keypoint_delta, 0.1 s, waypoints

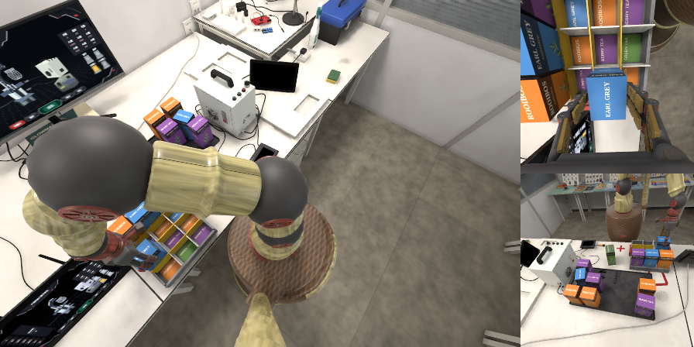R -419 808 79, 0 100 0, 79 0 -61, 74. Base. Camera 955, 0 89 45, 100 0 0

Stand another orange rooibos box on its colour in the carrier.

R500493499500499502499500501 B500499500
